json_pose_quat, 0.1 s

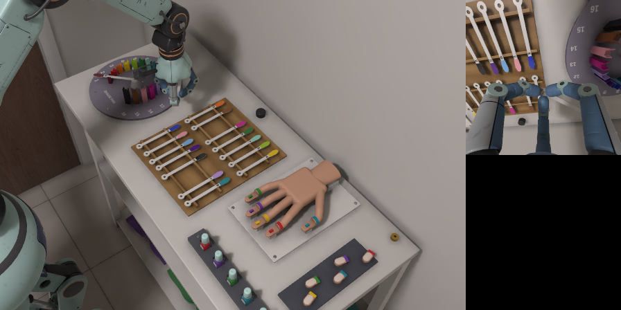R 513 111 892, 1 0 -100, 58 81 0, 10, tips 0 -13 133, 11 6 133, -11 7 133. Base. Camera 78 -766 1829, 37 52 -77, 82 -57 0
{"arm": {"position": [0.513, 0.111, 0.892], "rotation": [0.004, 0.307, 0.952, 0.000], "gripper": 0.010, "thumb": [0.000, -0.013, 0.133], "index": [0.011, 0.006, 0.133], "middle": [-0.011, 0.007, 0.133]}, "base": [0.000, 0.000, 0.000]}

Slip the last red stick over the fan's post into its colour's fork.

{"arm": {"position": [0.505, 0.157, 0.892], "rotation": [0.004, 0.116, 0.993, 0.001], "gripper": 0.000, "thumb": [0.000, -0.010, 0.130], "index": [0.007, 0.004, 0.130], "middle": [-0.007, 0.005, 0.130]}}
